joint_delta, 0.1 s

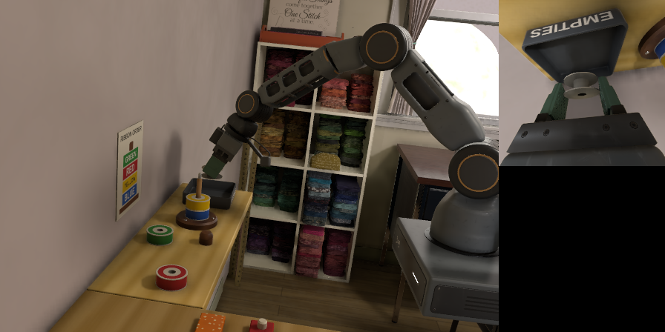R joints 21 40 87 21 28 -36, 632 -190 86, 47 -1 -88, 2 100 0, 53. Torso joints 503. Camera 478 1049 457, 5 -96 -28, -99 -8 9

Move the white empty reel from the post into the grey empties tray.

R502513502511486485498
